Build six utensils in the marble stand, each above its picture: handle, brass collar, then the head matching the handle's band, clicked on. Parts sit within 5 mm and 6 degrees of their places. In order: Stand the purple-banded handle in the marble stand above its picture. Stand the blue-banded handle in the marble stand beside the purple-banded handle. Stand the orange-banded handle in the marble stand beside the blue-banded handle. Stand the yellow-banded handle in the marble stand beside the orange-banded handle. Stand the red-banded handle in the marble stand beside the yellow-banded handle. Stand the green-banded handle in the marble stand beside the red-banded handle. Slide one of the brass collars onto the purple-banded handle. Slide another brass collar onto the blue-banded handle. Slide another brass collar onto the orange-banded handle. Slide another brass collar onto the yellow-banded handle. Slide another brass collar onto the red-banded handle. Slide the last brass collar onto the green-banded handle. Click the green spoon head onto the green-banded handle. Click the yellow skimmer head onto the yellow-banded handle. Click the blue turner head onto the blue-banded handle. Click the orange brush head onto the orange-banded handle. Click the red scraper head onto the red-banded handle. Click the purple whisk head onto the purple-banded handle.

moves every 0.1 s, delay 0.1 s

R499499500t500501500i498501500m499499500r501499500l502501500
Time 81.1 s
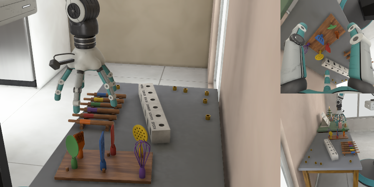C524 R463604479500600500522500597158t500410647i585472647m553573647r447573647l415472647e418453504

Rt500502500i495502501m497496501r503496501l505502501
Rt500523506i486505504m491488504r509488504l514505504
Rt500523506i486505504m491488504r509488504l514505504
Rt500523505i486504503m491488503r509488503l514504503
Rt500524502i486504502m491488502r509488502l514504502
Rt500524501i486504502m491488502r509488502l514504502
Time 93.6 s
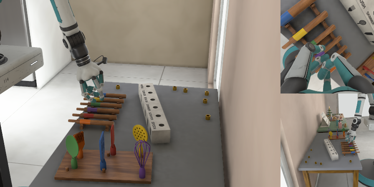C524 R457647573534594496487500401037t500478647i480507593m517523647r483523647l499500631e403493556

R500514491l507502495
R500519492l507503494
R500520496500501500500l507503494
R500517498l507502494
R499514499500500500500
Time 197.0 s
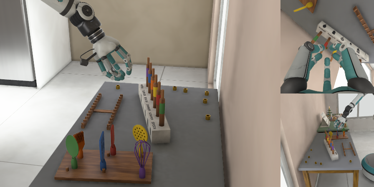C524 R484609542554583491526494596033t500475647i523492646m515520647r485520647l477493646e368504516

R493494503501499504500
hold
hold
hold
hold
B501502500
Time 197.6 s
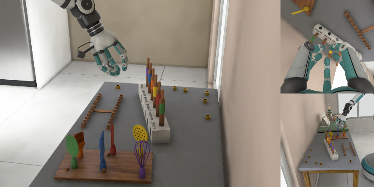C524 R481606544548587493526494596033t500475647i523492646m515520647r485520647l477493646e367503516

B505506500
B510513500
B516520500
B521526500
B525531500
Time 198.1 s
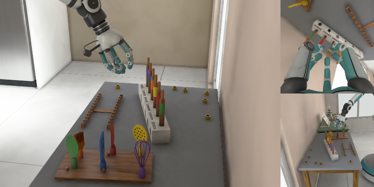C524 R487606549548587493526494596033t500475647i523492646m515520647r485520647l477493646e372503520

B529537500
B533542499
B536545499
B538548500
R499498499 B540551500
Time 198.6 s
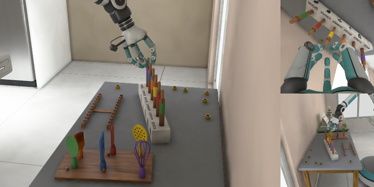C524 R510607567548587492526494596033t500475647i523492646m515520647r485520647l477493646e393503537

B542553500
B543554500
B542554500
B542553499
R498498499500500500500 B541551499
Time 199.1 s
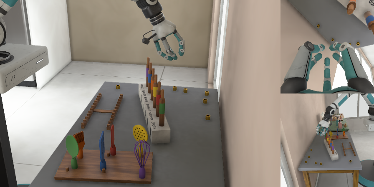C524 R539607590548587492526494596033t500475647i523492646m515520647r485520647l477493646e422503560

B539549500
B536546500
B533542500
B529537500
B525532500
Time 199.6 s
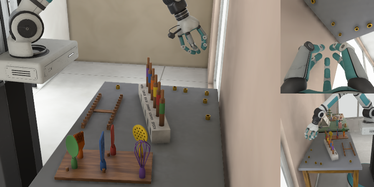C524 R565606610548587492526494596033t500475647i523492646m515520647r485520647l477493646e449503581

B521527499
B516521499
B511514500
B505507500
hold
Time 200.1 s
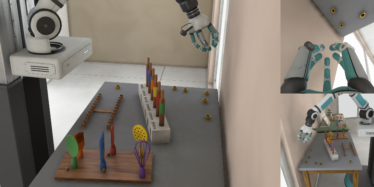C524 R577606620548587492526494596033t500475647i523492646m515520647r485520647l477493646e462503592

hold
hold
hold
hold
hold
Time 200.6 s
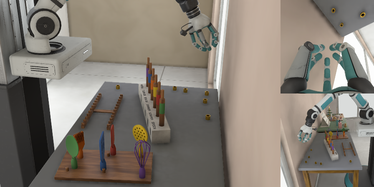C524 R577606619548587492526494596033t500475647i523492646m515520647r485520647l477493646e462503592

hold
R493509503500500502500
R486521507501500504500
R480532510502499508500
R477540511502498512500
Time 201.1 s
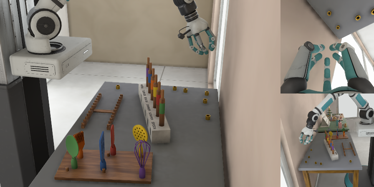C524 R573613622544590493526495596033t500475647i523492646m515520647r485520647l477493646e463504593

R476544512502498515500
R477545512502499515500
R478545512503499515500
R479546511503498515500
R483544509502498514500
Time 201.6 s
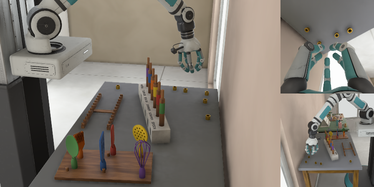C524 R560639629517598497524498597033t500475647i523492646m515520647r485520647l477493646e472514598

R487540507502499512500
R492531504502499508500
R496520500501499505500
R498509499
R498502499501500501500
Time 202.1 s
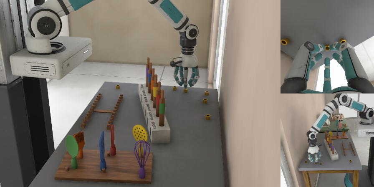C524 R555656631500600499522500597033t500475647i523492646m515520647r485520647l477493646e481528601

R499498500
hold
R500500499
R500506499
R499513498
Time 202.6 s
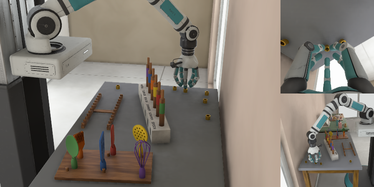C524 R555657631500600500522500597033t500475647i523492646m515520647r485520647l477493646e481529601

R499516498
R499513499
R499507500
hold
hold
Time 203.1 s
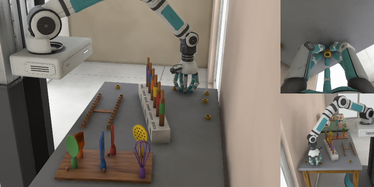C524 R555664631500600500522500597033t500475647i523492646m515520647r485520647l477493646e484534602

hold
Rt500503500i497501500m497496499r502497500l503500500
Rt500505500i496501500m496495499r503496500l504501500
Rt500505500i496501500r503496500l504501500
Rt500505500i496502500m497496500r503496500l504501500
Rt500505500i496502500m497497500r503496500l504501500
Rt500504500i495502500m498497500l504501500
